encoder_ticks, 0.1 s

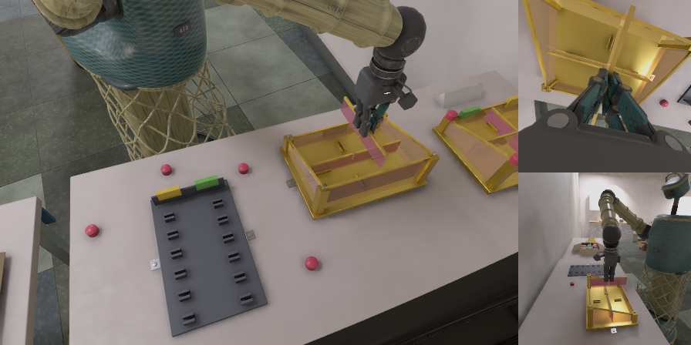R joints 123 11 51 90 -53 -64 88, 766 67 170, -1 -1 -100, -49 -87 2, 4. Torso joints 653. Base. Camera 953 -491 736, -40 42 -82, 74 68 -1
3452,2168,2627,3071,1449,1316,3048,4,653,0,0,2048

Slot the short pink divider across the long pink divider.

3443,2171,2626,3077,1438,1331,3053,0,653,0,0,2048
